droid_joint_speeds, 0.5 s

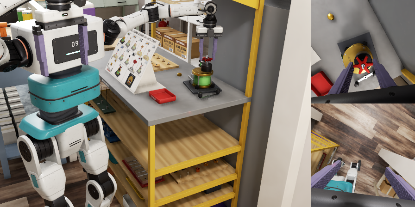R joints 130 42 -89 94 -56 115 -121, 385 -215 390, 0 0 -100, 0 -100 0, 128. L joints 50 101 -47 64 -85 96 -78, 263 730 166, 0 0 -100, 70 71 0, 55. Torso joints 390. Base. Camera 1231 -768 727, -60 68 -43, 75 67 1

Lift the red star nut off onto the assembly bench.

[0.00, 0.00, 0.00, 0.00, 0.00, 0.00, 0.00, 0.00, -0.05, 0.00, 0.04, -0.01, 0.00, -0.01, 1.97, 0.65, 0.000, 0.000, 0.000, 0.000]
